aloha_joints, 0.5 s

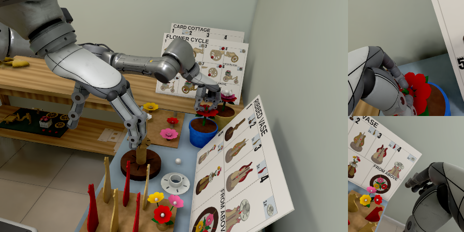R joints 100 40 -65 91 -109 90 -109, 627 17 329, 0 0 -100, 100 0 0, 104, tips 9 -10 133, 25 112 135, 7 113 135, -11 113 131. L joints 47 54 -31 83 36 -78 57, 774 480 139, 6 -2 -100, -86 -50 -4, 4, tips 17 -36 122, 19 -65 124, 7 -47 73, -11 -44 65. Torso joints 655. Camera 809 -321 594, -15 84 -53, 97 24 9
[0.812, 0.950, -0.542, 1.456, 0.633, -1.365, 0.986, 0.04, 0.017, -0.036, 0.122, 0.019, -0.065, 0.124, 0.007, -0.047, 0.073, -0.011, -0.044, 0.065, 1.752, 0.695, -1.140, 1.581, -1.909, 1.576, -1.906, 1.00, 0.009, -0.010, 0.133, 0.025, 0.112, 0.135, 0.007, 0.113, 0.135, -0.011, 0.113, 0.131, 0.655]

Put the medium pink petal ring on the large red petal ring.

[0.815, 0.949, -0.542, 1.452, 0.634, -1.365, 0.984, 0.07, 0.017, -0.034, 0.122, 0.019, -0.068, 0.124, 0.007, -0.047, 0.078, -0.011, -0.043, 0.070, 1.752, 0.695, -1.140, 1.581, -1.908, 1.576, -1.906, 1.00, 0.009, -0.010, 0.133, 0.025, 0.112, 0.135, 0.007, 0.113, 0.135, -0.011, 0.113, 0.131, 0.655]
